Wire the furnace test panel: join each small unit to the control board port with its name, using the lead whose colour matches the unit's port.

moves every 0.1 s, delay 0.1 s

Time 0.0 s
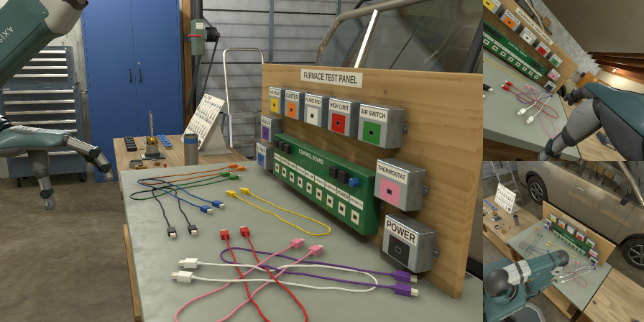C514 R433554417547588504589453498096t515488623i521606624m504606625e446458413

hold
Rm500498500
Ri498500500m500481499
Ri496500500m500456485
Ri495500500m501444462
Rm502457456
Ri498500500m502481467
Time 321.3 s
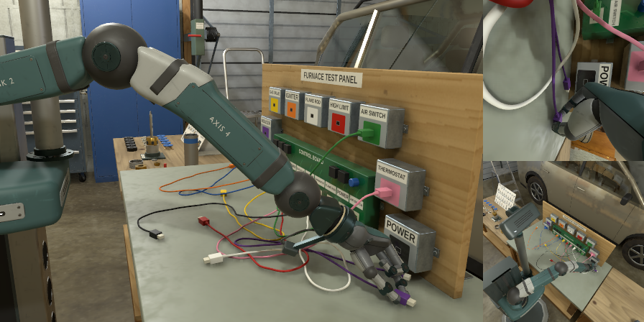C514 R565596408545571447574503567005t515532624i516560625m507544568e452502417

hold
hold
Rm500500497
hold
hold
R500496500t502516495i503483494m500501499
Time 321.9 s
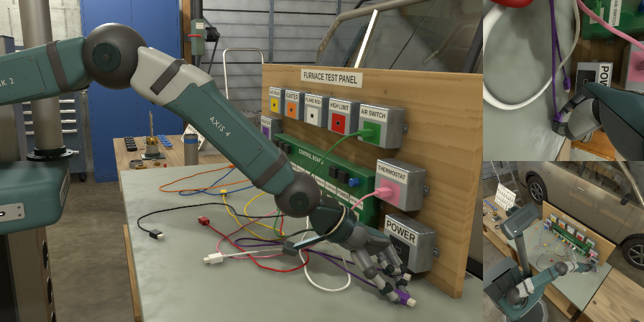C514 R565596408545571447574503567005t515532624i516560625m507544563e452502417

R500490500t502517494i503483493
R499480500
R497472499
R490468499501501500500
R482470498503502501500
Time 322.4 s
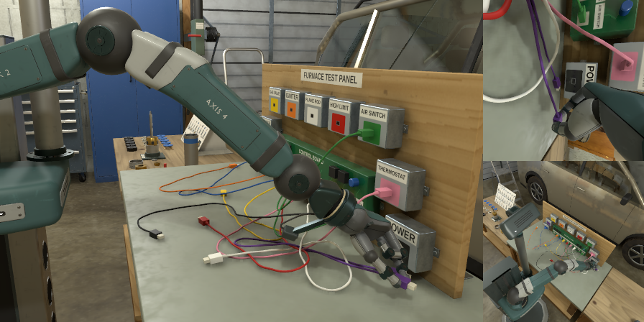C514 R565587408546571447574503567005t515533624i516560625m507545563e450496417

R469478497504504501500
R459487497506505501500
R451494496507506502500
R448498496507506502500
R446500496507507502500
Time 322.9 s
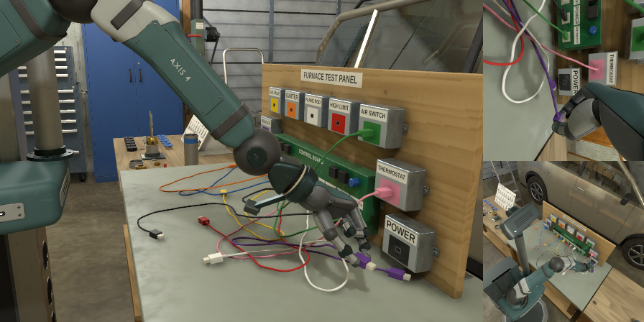C514 R542579407539577450580498560005t516533624i516560625m507545563e438474416

R446500495507507502500
R446500495507507502500
R447501495507507502500
R451504494506507502500
R458509492506507502500
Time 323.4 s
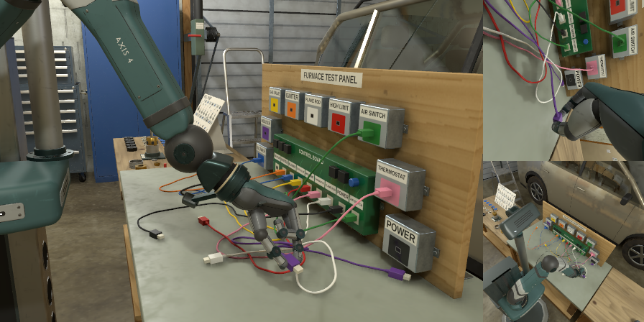C514 R514580405532584456587493549005t516533624i516560625m507545563e427461415

R471517488505507501500
R485523484503506501500
R498526482501505501500
R505524481501504501500
R507518483500504500500
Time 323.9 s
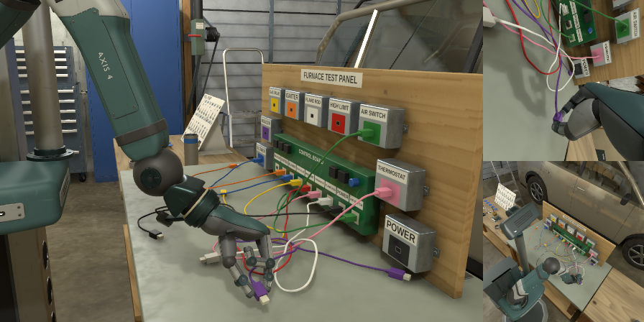C514 R507591398526587457592492539005t516533624i516560625m507545563e431466411

R506513487
R504508491500502500500
R502504495
R501501498
hold
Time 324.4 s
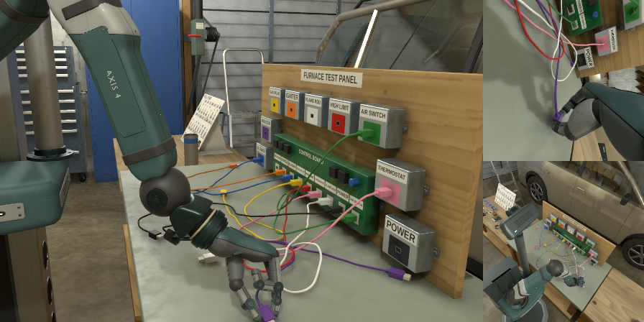C514 R509595393524587457593492536005t516533624i516560625m507545563e434470408

R500500500
hold
Rt500512496i502486495
Rt500504499i501495499
R500499500t500499500i500501500
Rt500497500i500503500
Rt500495500i500505500
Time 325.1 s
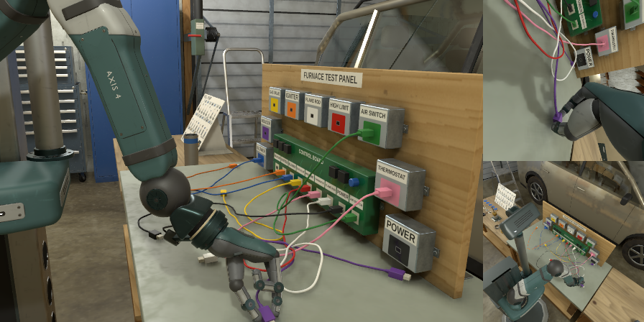C514 R509595393524587457593492536006t516532624i516561626m507545563e434470408

Rt500493500i500507500m500499505
Rm500499504
Rt500497500m500498508
Ri500501500m499499507
R500497500m499500506
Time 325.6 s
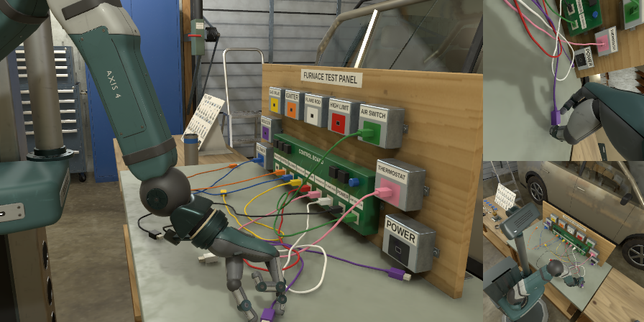C514 R509595393524587457593492536016t516525624i515569626m507543569e434470408

R500492500m500500502
R499486499t499500500m500501502
R498481498
R498479497
R498480496500501500500t500499500i500501500m500500501
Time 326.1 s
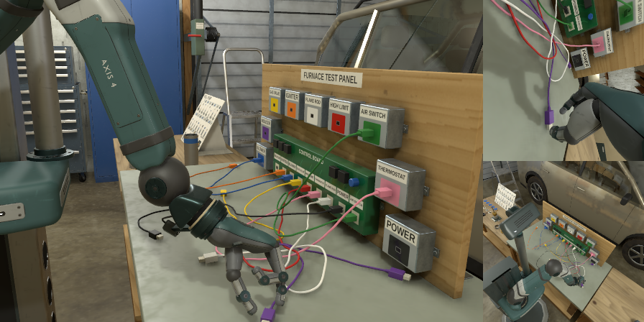C514 R509589393524587457593492536017t515524624i516569626m506544574e429465409

R498485497
R498490497
R499495498
R500497498
R500498499
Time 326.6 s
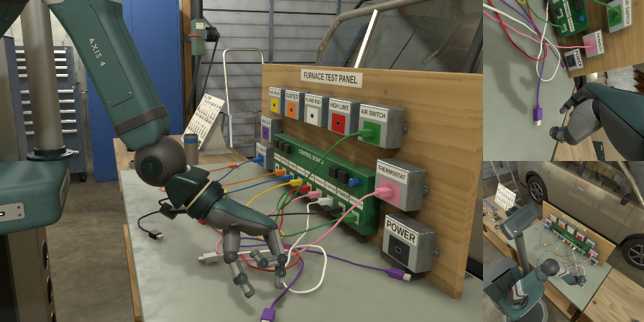C514 R508583392524587456593492535018t515524624i516570626m506544574e426462409

hold
hold
hold
hold
R500498500505504501500
R501497500511509503500
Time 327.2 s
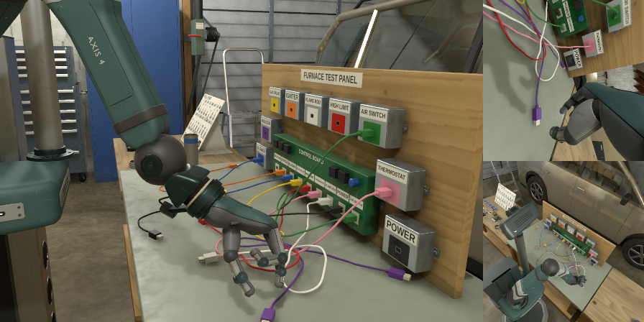C514 R508582392523588458594492533018t515524624i516570626m506544574e426461409

R502495499518517506500
R503494499525524509500
R504493499529532511500
R504494499531537512500
R503496499530541513500
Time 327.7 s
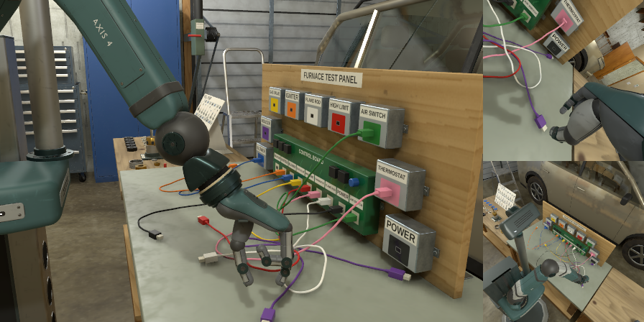C514 R509580393496600497599504484018t515523624i516570626m506544574e425461408

R503498499528544514500
R502500499525546515500
R501501499522547515500
R500501500519547516500
R499501501515548517500
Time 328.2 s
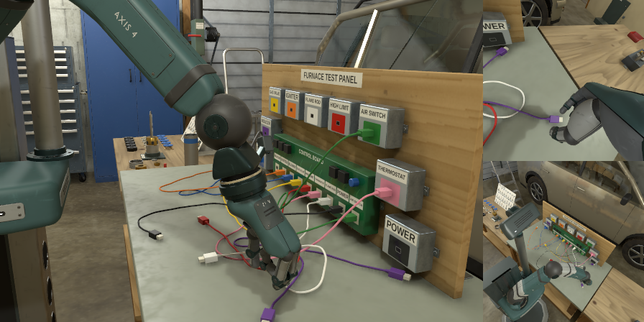C514 R510579395490587548552545427018t515523624i516570626m506544574e430466405

R499501502512548518500
R499501503508548518500
R500500504505547519500
R499500505501547520500
R500501506498546521500
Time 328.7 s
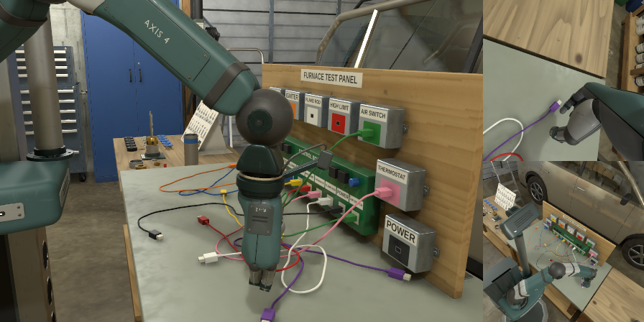C514 R510579397512580558465558427018t515523624i516570626m506544574e437474405

R500502506494545522500
R501504508490544523500
R502506509486542523500
R502508508484538522500
R502509507483532520500
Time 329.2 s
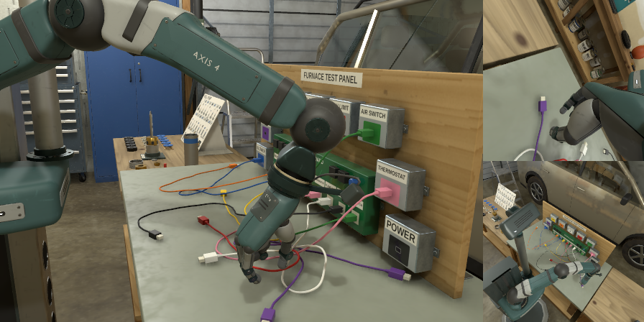C514 R511582400512595529406521472018t515523624i516570626m506544574e448493408

R502508505487523514500
R501506503491514509500
R500503501495507504500
R500501500498503502500
hold
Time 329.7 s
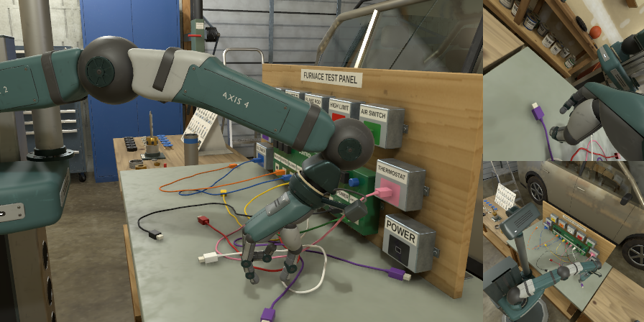C514 R511585401502599512400503495018t515523624i516570626m506544574e453507410

hold
hold
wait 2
R499505496500501500500t500502500i500497499
R499510491500502500500t500506499i500493498m500500498
R499515487500503500500t500502500i500497500m500500499
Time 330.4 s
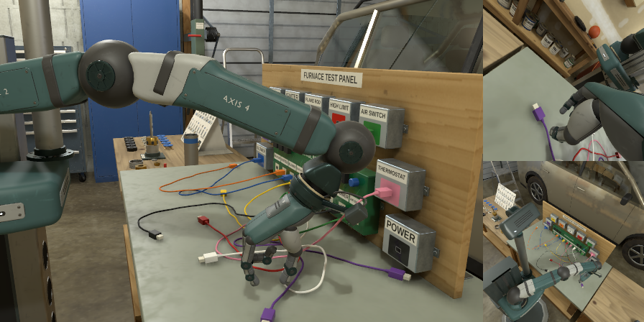C514 R511587399502599512400503496015t515525624i516568625m506544574e453509408

R499519486500503500500t500506499i500494499m500500498
R499519490t501510498i501491498m500500497
R499516494500501500500t500501500i500499500m500500501
R500511498t500496501i499505501
R500507500
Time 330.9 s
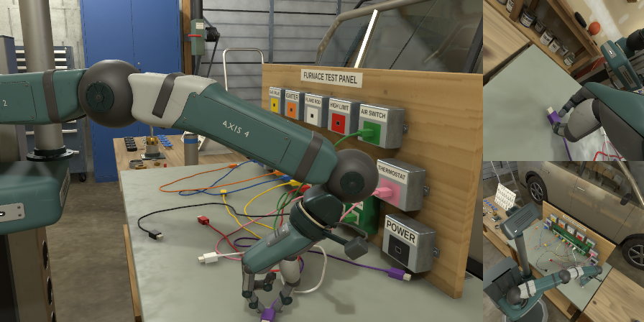C514 R511595394502599512400502499008t515530623i516564624m506543573e454516406

Rt500495501i499505501
Rt500498501i500502501m500500501
R499500500t500505500i500496500
Rt500506500i500495500
Rt500506500i500494500
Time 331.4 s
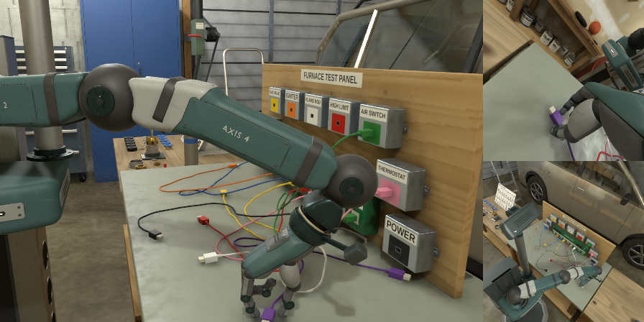C514 R511596395502599512400503499011t515528624i515566625m506543574e454516406

Rt500504500i500495500
Rt500499500i500499500
Rt500505498i501495498m500500499
Rt501511497i502490497m500500497
Rt501515495i502487495
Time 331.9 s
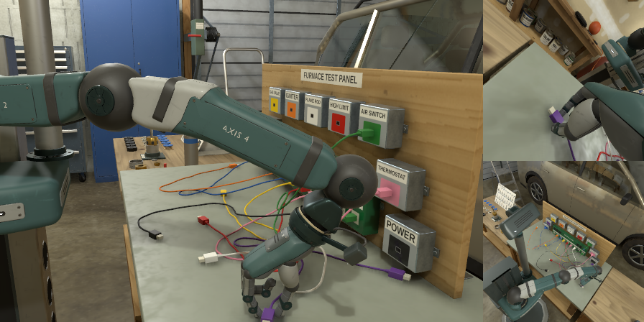C514 R511596395502599512400502499006t515532624i516562625m506544573e454516406

Rm500500497
Ri502487496m500500497
Rt502513496m500500497
Rm500500497
Rm500500497
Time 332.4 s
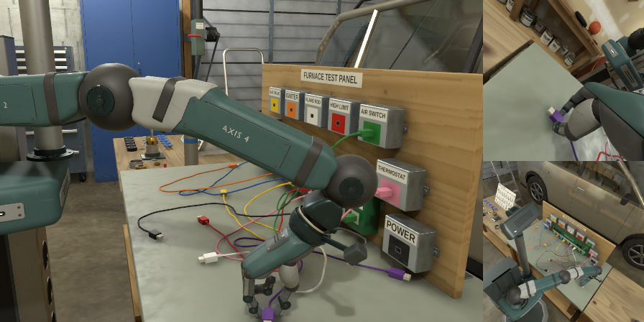C514 R511596395502599512400502499004t515533624i516561625m507544569e454516406

R500499500
R500496500501499499500m500500497
R499492500502497497500
R499485499506490493500t503512497i502488496m500500497
R498480498511482488500
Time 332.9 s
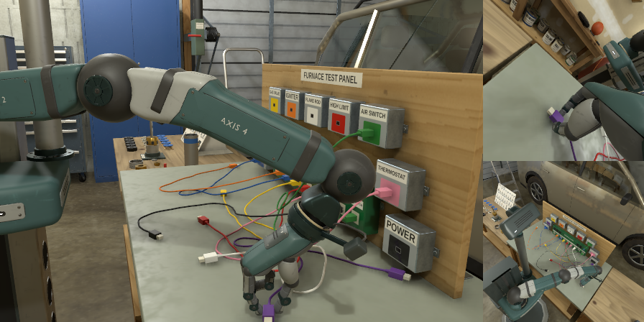C514 R511593395506598517401507493005t515533624i516561625m507544565e453508405

R498481497516471482500
R498486496517461478500i501488496m500501499
R499492496516455476500
R500497497512452476500
R501499498508450476500
